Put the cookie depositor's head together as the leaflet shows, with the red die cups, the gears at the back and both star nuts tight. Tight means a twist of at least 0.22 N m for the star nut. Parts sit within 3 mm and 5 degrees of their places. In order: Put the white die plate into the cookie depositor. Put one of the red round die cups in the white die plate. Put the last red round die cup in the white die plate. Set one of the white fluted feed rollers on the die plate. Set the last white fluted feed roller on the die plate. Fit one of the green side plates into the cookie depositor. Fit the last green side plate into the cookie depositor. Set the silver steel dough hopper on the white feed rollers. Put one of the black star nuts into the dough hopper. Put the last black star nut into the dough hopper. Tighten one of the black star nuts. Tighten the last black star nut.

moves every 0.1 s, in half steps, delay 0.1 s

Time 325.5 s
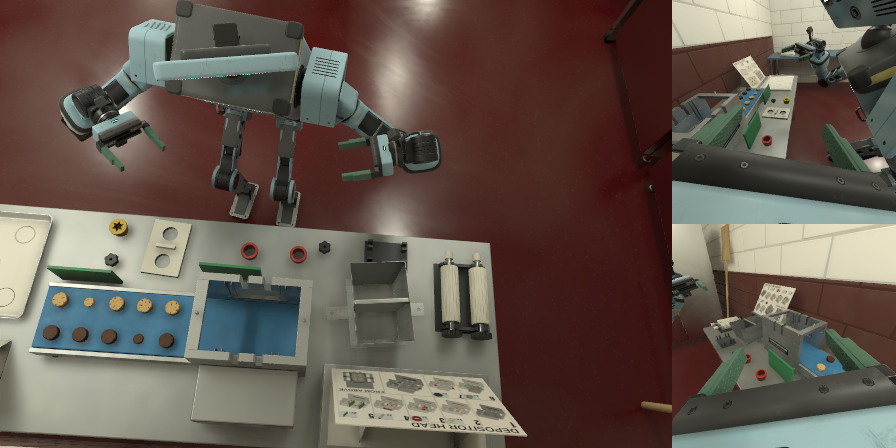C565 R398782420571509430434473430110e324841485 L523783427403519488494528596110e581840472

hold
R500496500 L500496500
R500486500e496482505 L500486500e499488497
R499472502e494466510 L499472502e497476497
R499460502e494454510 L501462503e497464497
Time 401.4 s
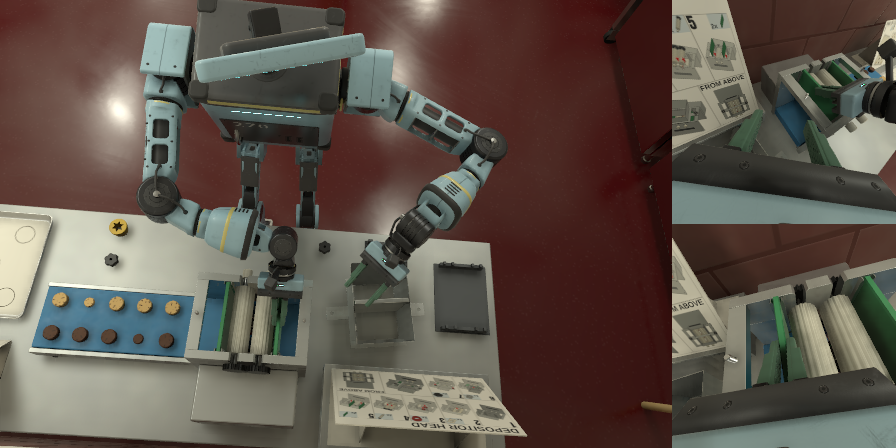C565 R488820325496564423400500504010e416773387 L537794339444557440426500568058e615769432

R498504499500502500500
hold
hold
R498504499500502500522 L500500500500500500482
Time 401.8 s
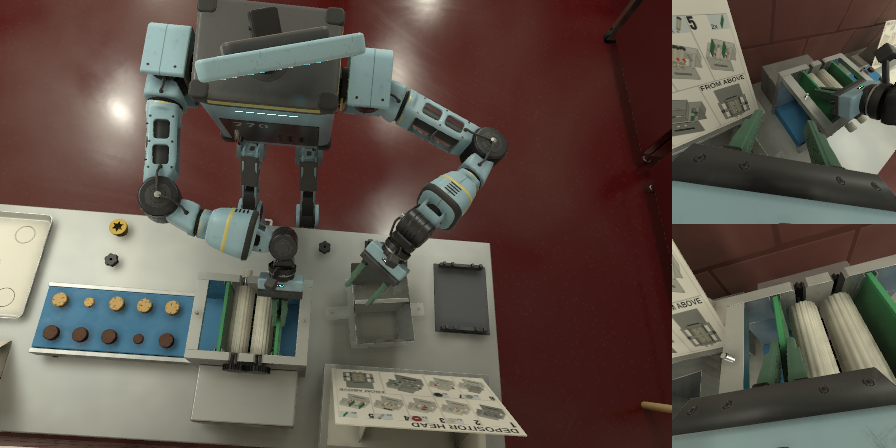C565 R488820325496564423400500505010e416773387 L537794339444557440426500568058e615769432

hold
hold
hold
hold
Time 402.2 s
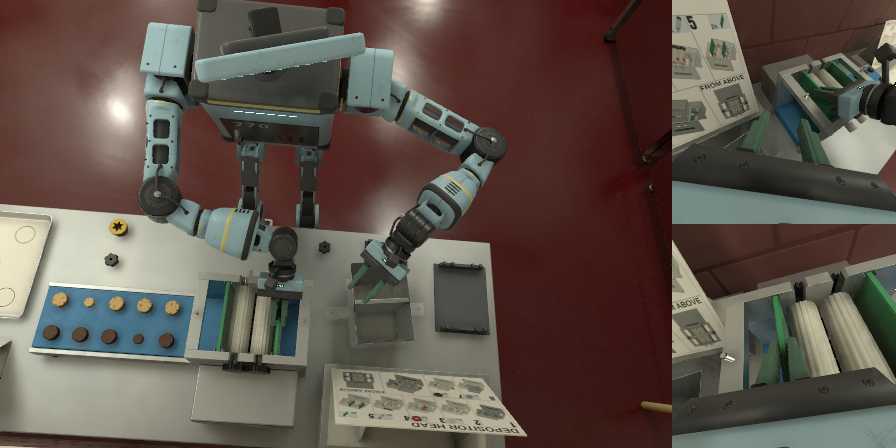C565 R487821325496564423400500505027e416773387 L537794339444557440426500568040e615769432

R502498501500500500500
R502492510 L510508502501502498500
R502478527 L524526506502508494500
R495466537499496497500 L541546511506516492500
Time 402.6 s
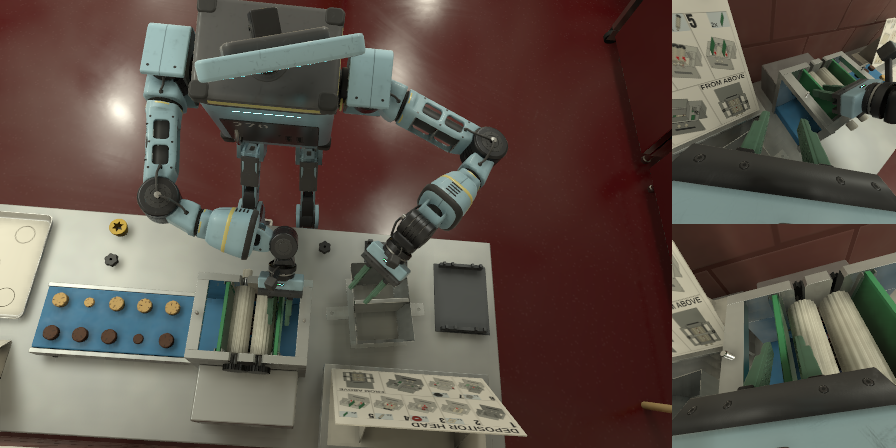C565 R488819327496564423400500505032e415772387 L539797340444559442428501570040e616769433

R490460539497490497500 L557562515506522490500
R473460534497486497500 L563570520506528490500
R452460527496480494500 L563570520508532492500
R429464520494480493500 L558564518508534492500
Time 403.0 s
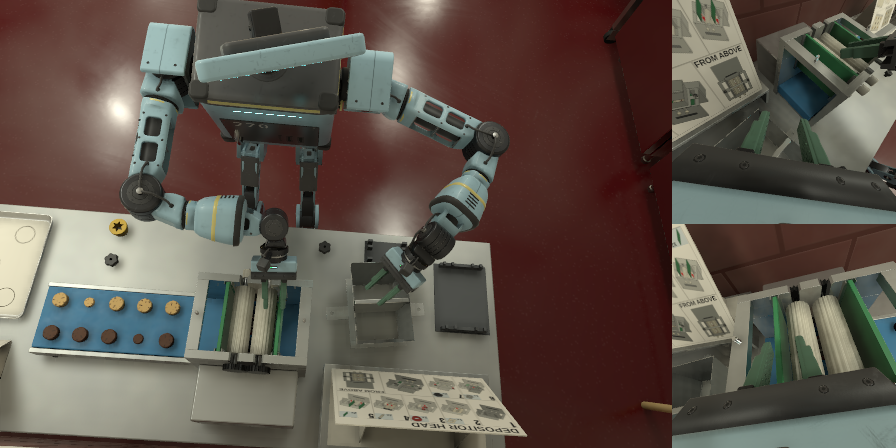C565 R484811334504562422400502496032e407770386 L551809343439565454441501580040e617769437

R413470516494488498500e393476522 L550556516507534494500
R406474513497494501500e401474530 L545552517505536498500
R405474510497496501500e402478537 L548550516504536502500
R404476512497496503500e403480544 L548552516501534503500
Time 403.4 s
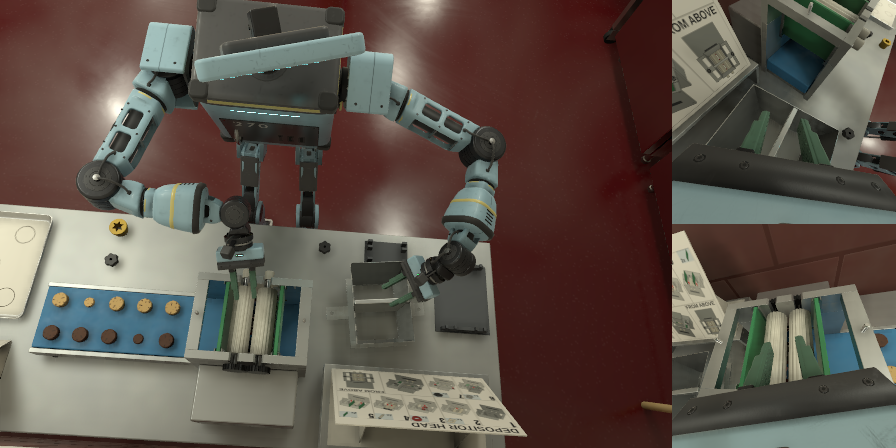C565 R465804338512559420401504488032e385765391 L562821347432569474463498593040e616773436

R404478512497494503500e405482551 L548552516498534506500
R404474512497494501500e407480561 L542542513495530507500
R404478512499494502500e411482569 L532536511495524507500
R407476511499494502500e417482574 L520520504496514505500
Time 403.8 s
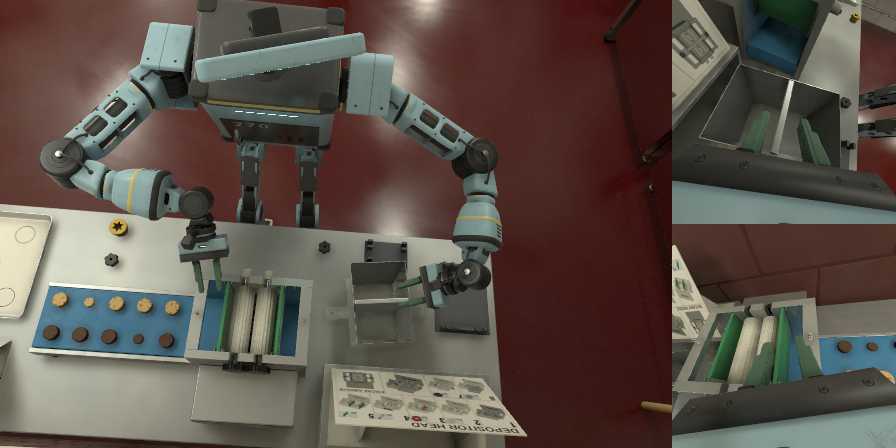C565 R444799340515558420401502483032e364761402 L572831350425565490486499599040e613779431

R411484510499494502500e428486574 L507512503499506502500
R424484510499494502500 L502502501
R445488507499494502500
R466494503
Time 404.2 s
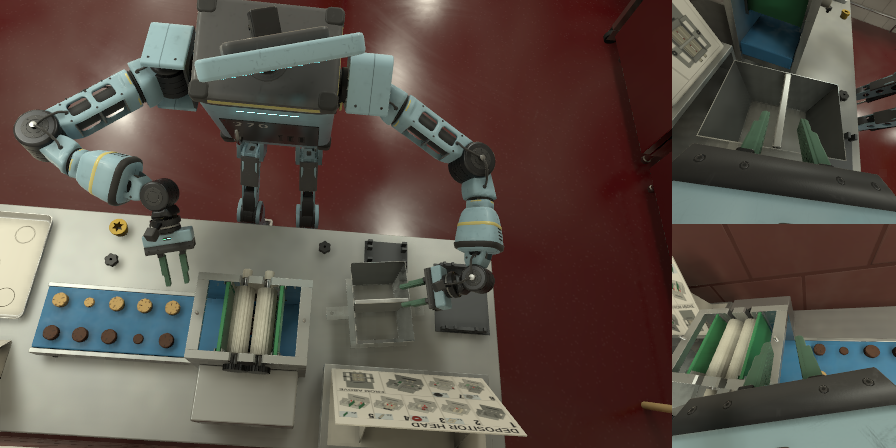C565 R426795342518557420402501479032e347758417 L573833351423564493491500600040e611781429

hold
R498498499
hold
R500500500
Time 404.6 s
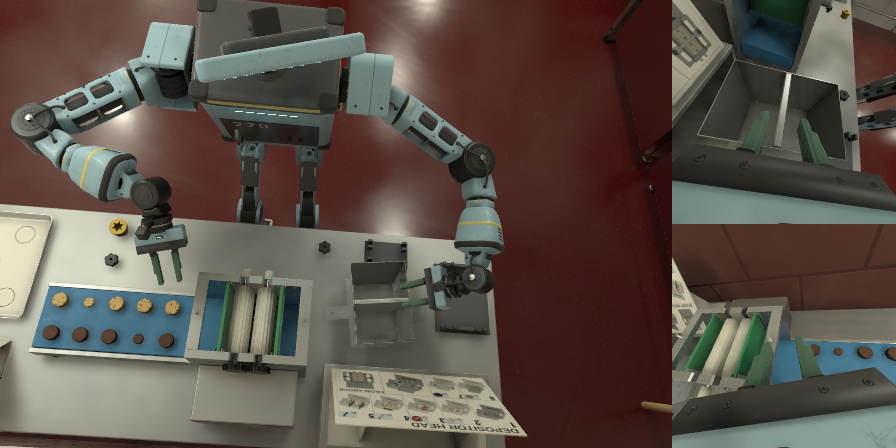C565 R423794342518557420403500478032e344757422 L574833350424564493491500600040e611781429

L491506501
L474520500
L461532499499500497500
L458536497e493508495
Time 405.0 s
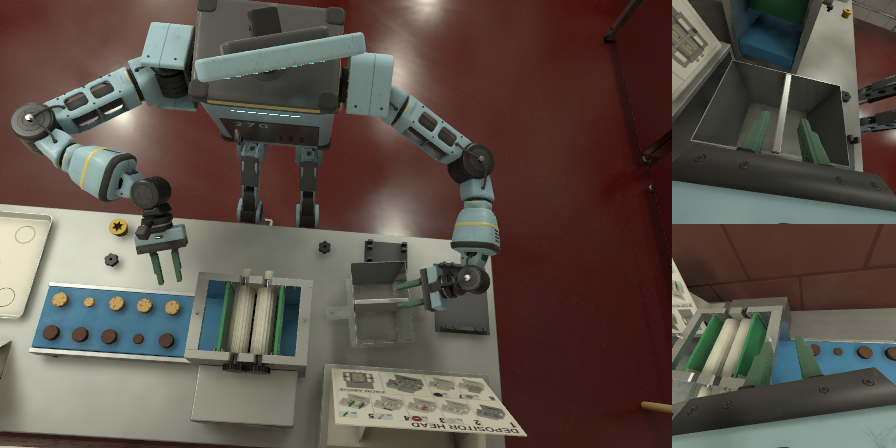C565 R423794342518557420402500478032e344757422 L569837350424565493491500600040e611783429

L460532498498498499500
L464528498
L470528498
L473524497
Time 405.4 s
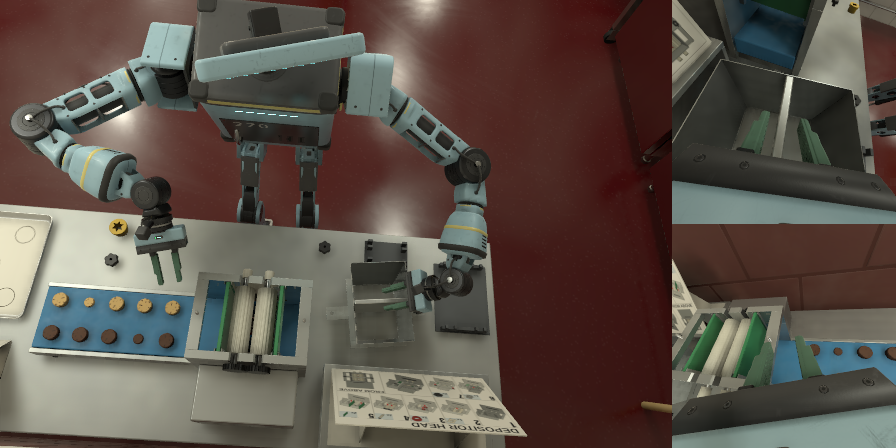C565 R423794342518557420402500478032e344757422 L561844350424565491490501599040e609785427

L479516498
hold
L500502500
hold
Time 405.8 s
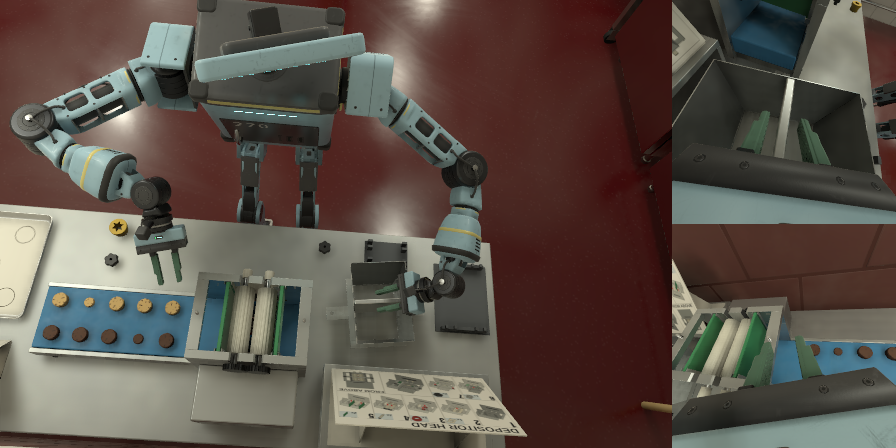C565 R423794342518557420402500478032e344757422 L558846349424565491490501599040e608786426

L500500500
L498500499500500500460
L500500500
hold
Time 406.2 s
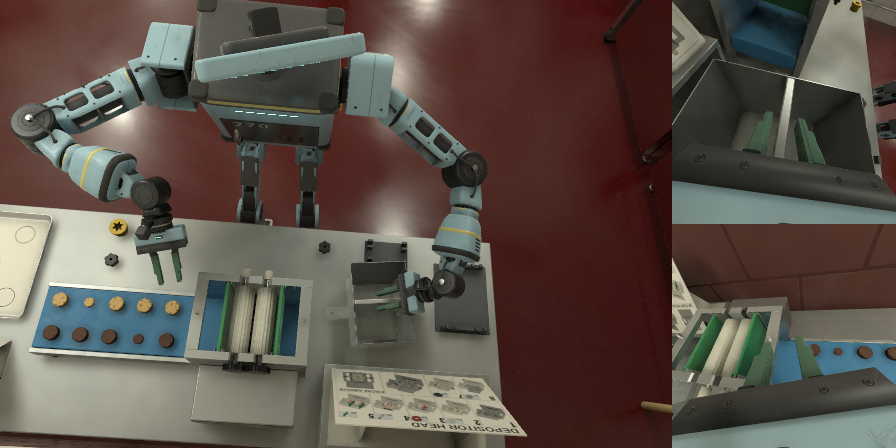C565 R423794342518557420402500478032e344757422 L558846349424565491490501599025e608787426

hold
hold
hold
L500488500
L500466500
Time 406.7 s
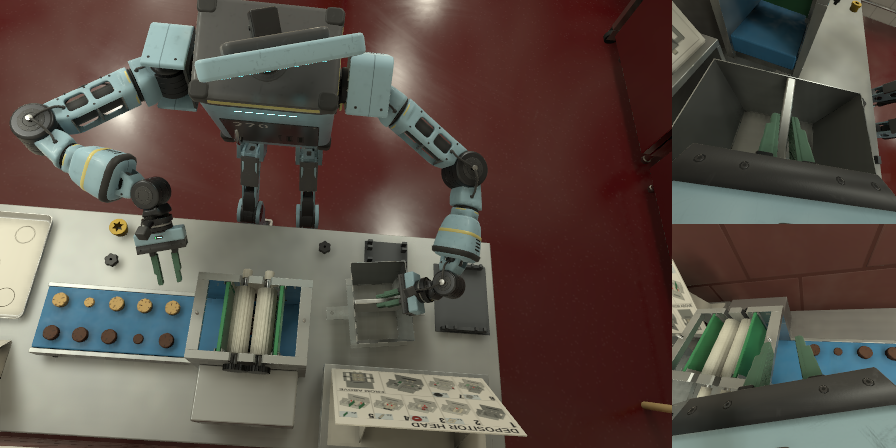C565 R423794342518557420402500478032e344757422 L558846349424565492490501599014e608787426

L499436497498502499500
L500412494
L500398494499504502500
L501388492499504502500
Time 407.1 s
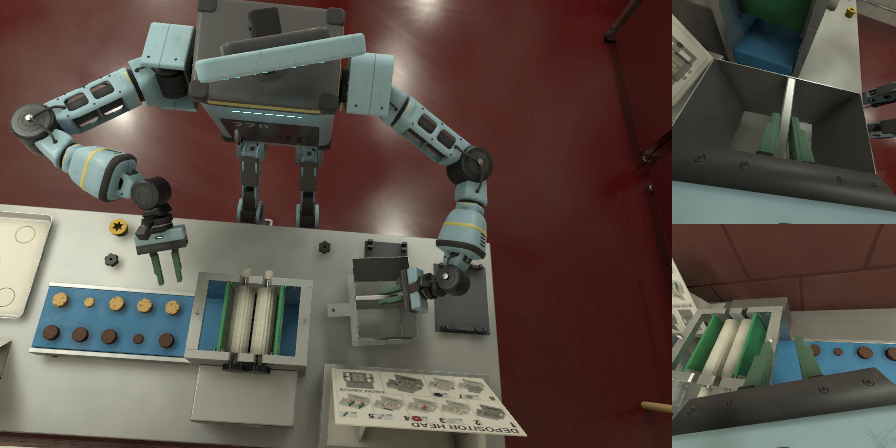C565 R423794342518557420402500478032e344757422 L558833349425566493491501600014e610782427

L500384489499506502500
L498384490499506502500
L496384490498506504500
L489386489498504504500
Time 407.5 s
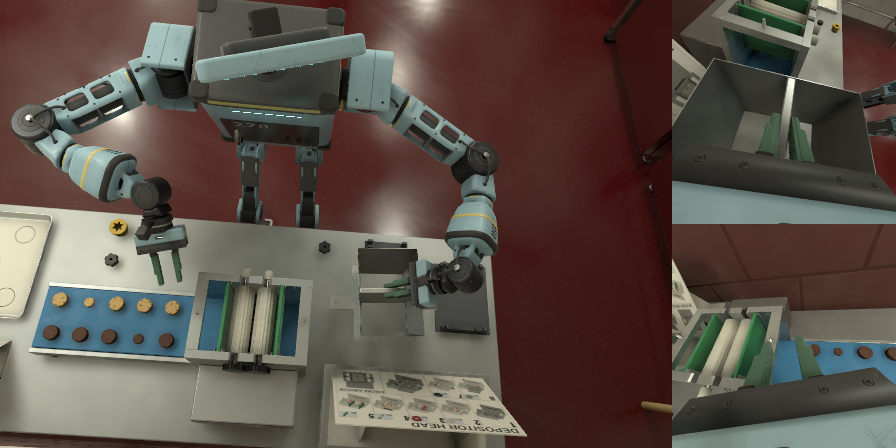C565 R423794342518557420402500478032e344757422 L558806347424565497496500600014e611774424

L479390487499504502500e490470472
L463394485499504502500e484470465
L446404484499504502500e476476460
L430418481498504504500e469482455
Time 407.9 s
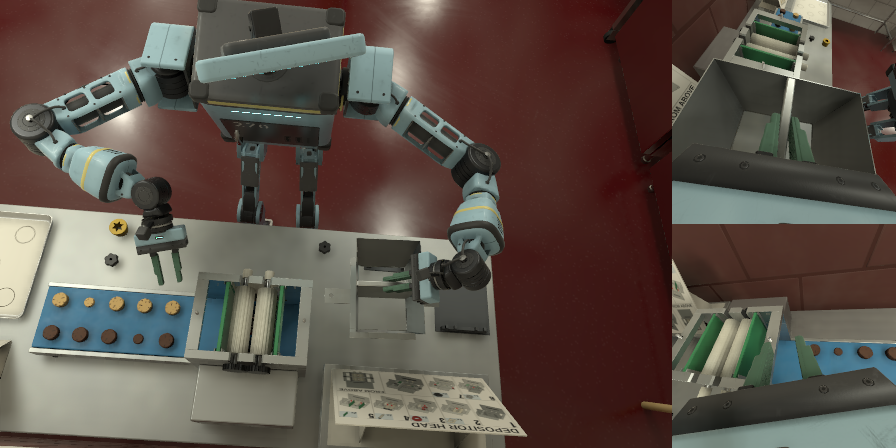C565 R423794342518557420402500478032e344757422 L552787344424565499498499600014e609769419

L415434480e464486450
L404454480499502502500e459490448
L397466481e455492451
L396476480e451494451
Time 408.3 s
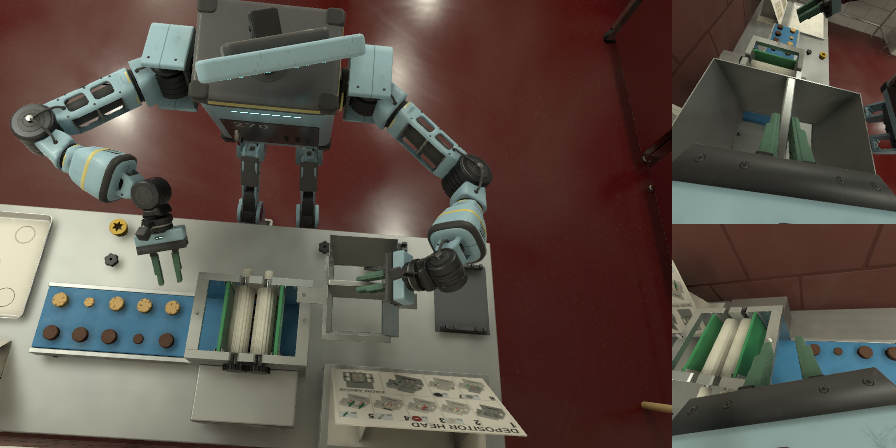C565 R423794342518557420402500478032e344757422 L530774339424565500500500600014e599765406

L393484481e447496452
L393486481e442496452
L395486482e439494455
L395490482e433494457
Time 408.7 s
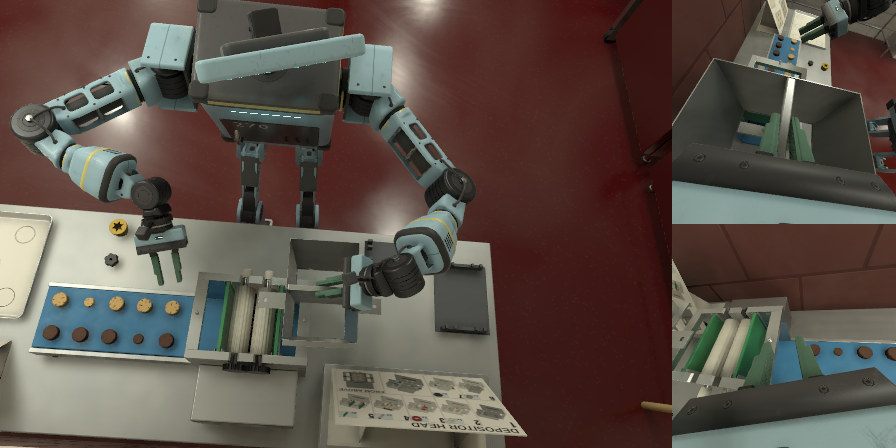C565 R423794342518557420402500478032e344757422 L510773334424565500500500600014e590765397

L395496482e430494460
L394508484e427498463
L398516485502502501500e428502470
L404522486e427504472
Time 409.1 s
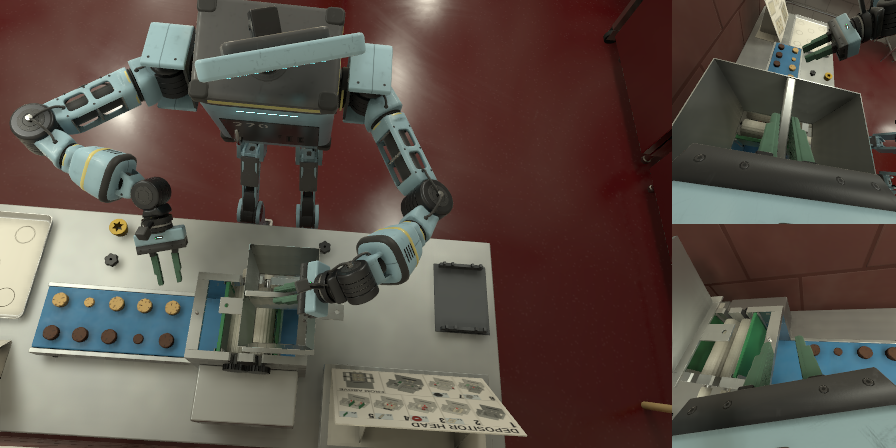C565 R423794342518557420402500478032e344757422 L484774330424565501501500600014e570764387

L420526488e439508481
L442520493499502502500e454510490
L468510498e473504493
Le491498496
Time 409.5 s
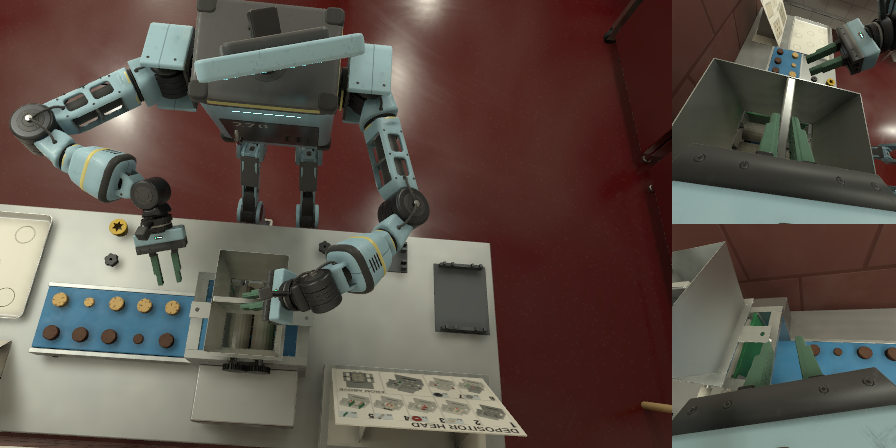C565 R423794342518557420402500478032e344757422 L470780327424565502502500600014e559766383

L502496501
L504492500
hold
L502498501
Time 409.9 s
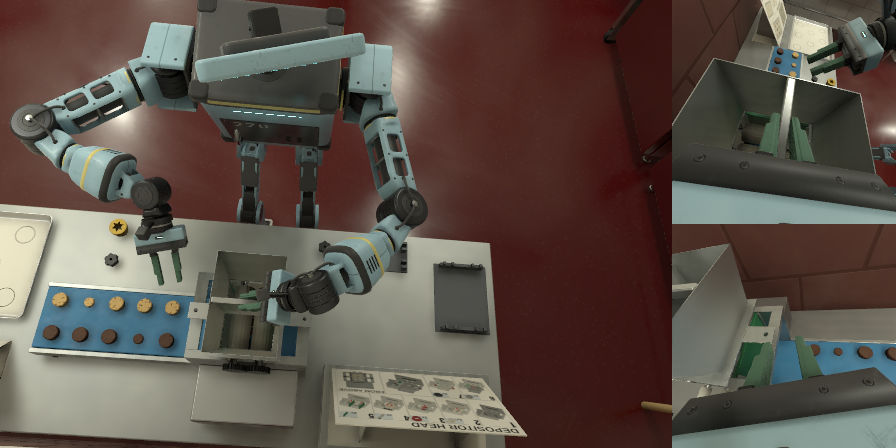C565 R423794342518557420402500478032e344757422 L470780327424565502502500600014e559765383

L501502503
L500508504
L501508503
L501510503
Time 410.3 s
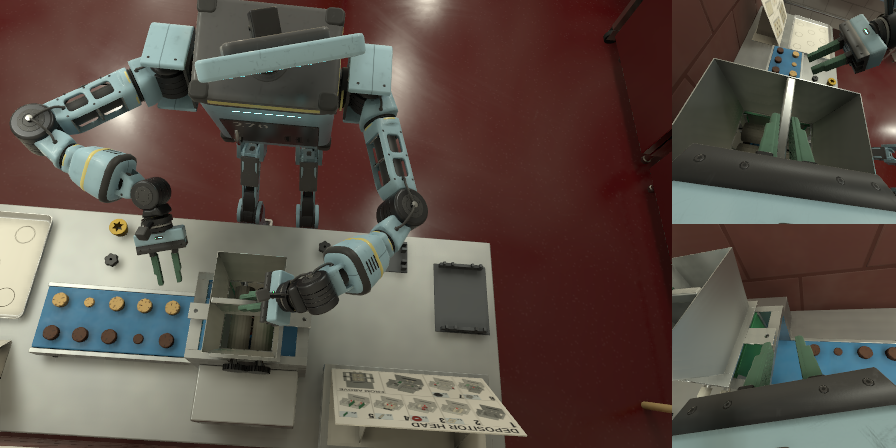C565 R423794342518557420402500478032e344757422 L470783328424565502502500600014e560767383

L502510501
L501512503
L502510501
L502508501
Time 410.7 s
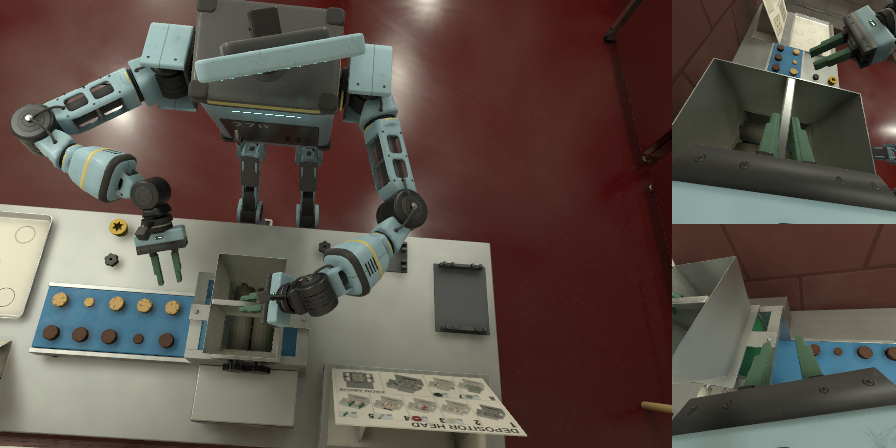C565 R423794342518557420402500478032e344757422 L470786327424565502502500600014e560769384

hold
L501496503
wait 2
R500500500500500500522 L499500502502498501540
hold
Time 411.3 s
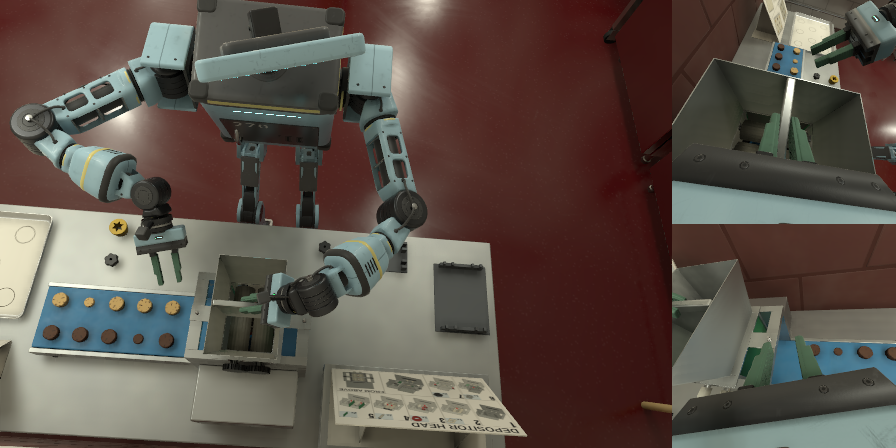C565 R423794342518557420402500478032e344757422 L470787327424565501502500600014e560769384

hold
R500500500
hold
hold
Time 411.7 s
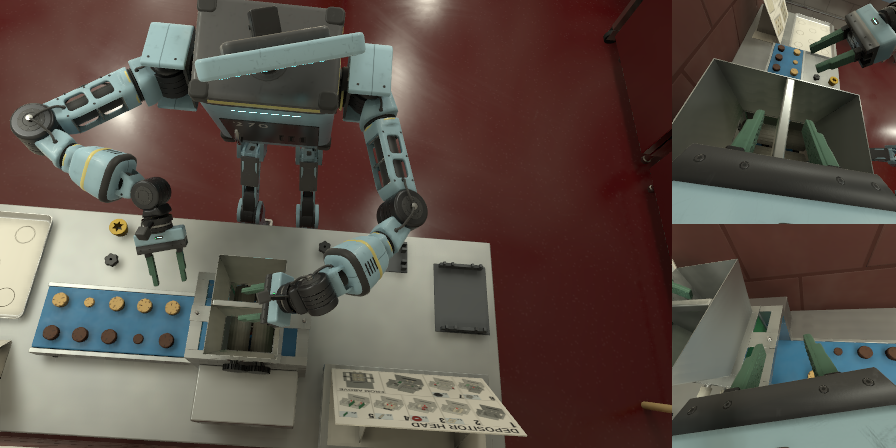C565 R423795342518557420402500478054e344757422 L470787328423564501501500600054e560769384

R491506505 L511492500
R475520513504502500500 L529478499
R458538523508504497500 L545466501502496501500
R443552533510504496500 L556462506506488500500
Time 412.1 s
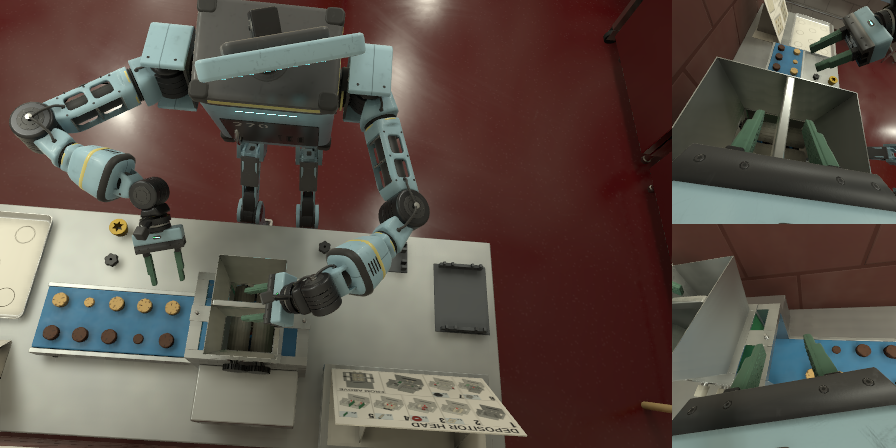C565 R419798344518559421402501479054e341759426 L474784328423564501501499600054e564768385

R434560539512506498500e470508561 L566464513514474502500
R428562542513508499500 L578466522523460503500
R430562542515510500500 L585476529527452503500
R430562542514512502500 L582490537530448502500
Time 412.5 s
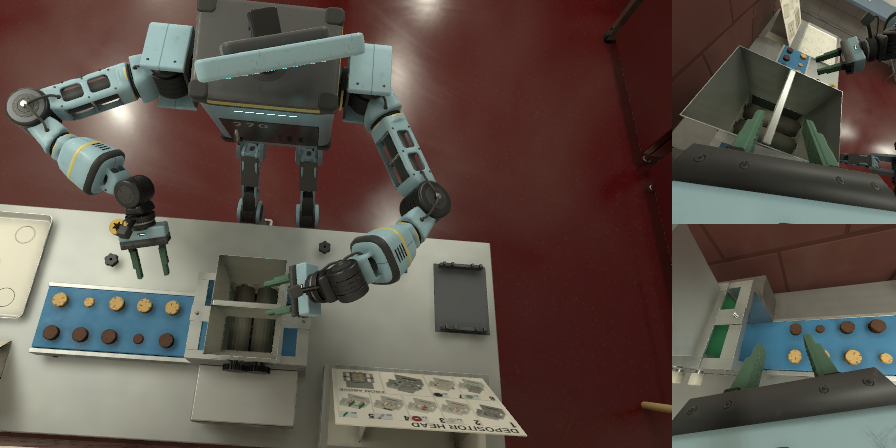C565 R404811352515566426401504484054e335761440 L489777332423563491478487597054e582766393

R429562544516512504500 L570514545531448498500
R428564543517514505500 L558538553533450494500
R427564545517516505500 L545558558536452491500
R429564546519516506500 L535576562537454489500
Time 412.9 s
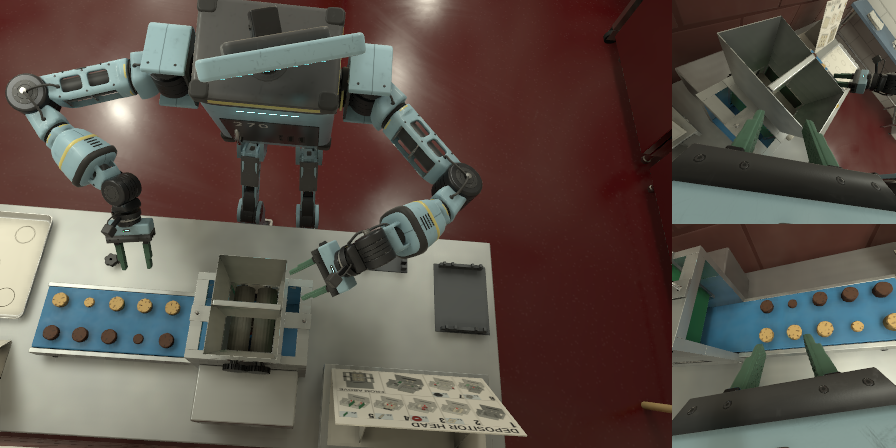C565 R391823361507574433400503493054e333762448 L502780341429566478447469579054e596764403

R431564547522516505500 L529586564535456489500e533498535
R430564549523518503500 L527590565536458487500
R432562549526518500500 L525588565536458487500
R434560548529518497500 L524588566534458486500
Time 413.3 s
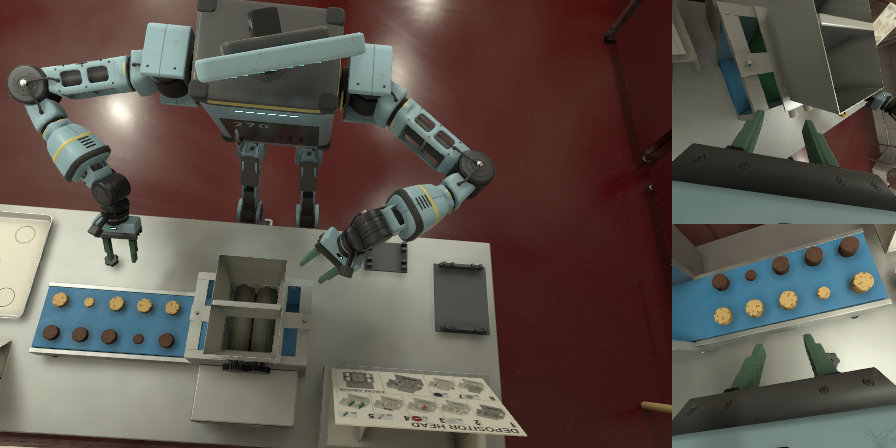C565 R375837371497583445400500506054e331763456 L509798355442578476423457546054e603765411

R439556546529518497500 L523588568533458483500
R445552544528518494500 L523590568533458483500
R454544537526516494500 L522590568532458481500
R467532527521512496500 L519590569531458478500e490520492
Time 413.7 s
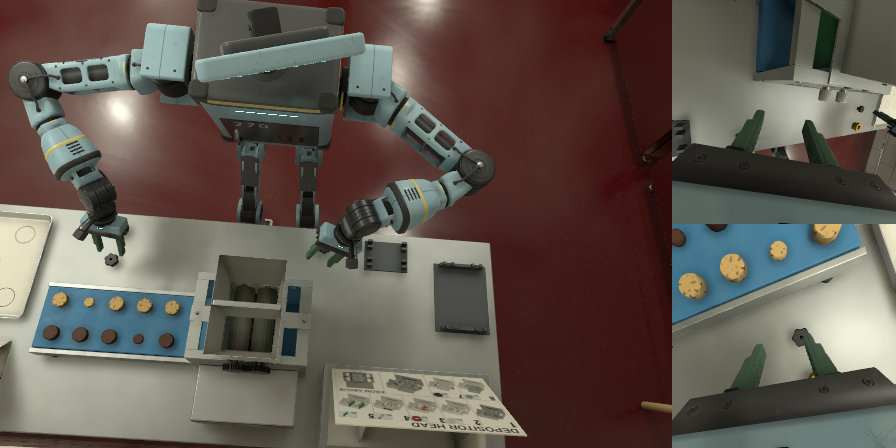C565 R362850381493593464402500519054e331763460 L514818370458588481409458508054e606769414

R482520516512506496500 L517588568529460477500e484526487
R492508508505502498500 L517588568528462475500e478536484
L515588569529464473500e471542481
L512582564526466474500
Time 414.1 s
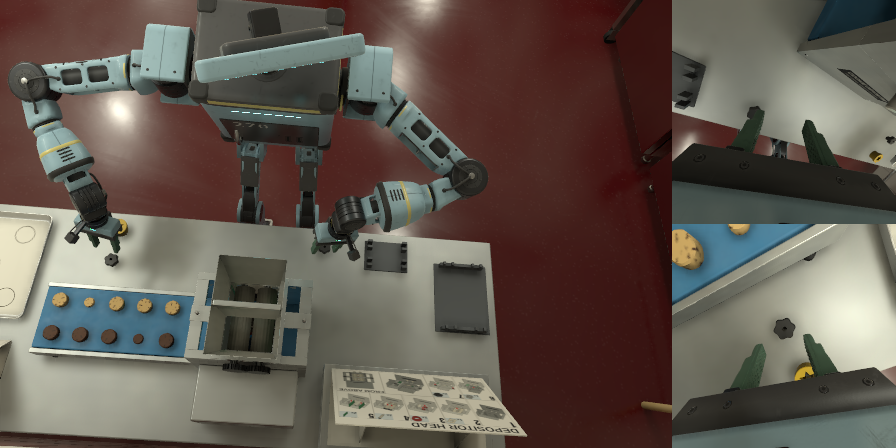C565 R357854385494597475403501525054e331763459 L518840387480598493407479469054e601778411

L510568554521470476500
L507550540514480482500
L505528524509488489500
L502512510
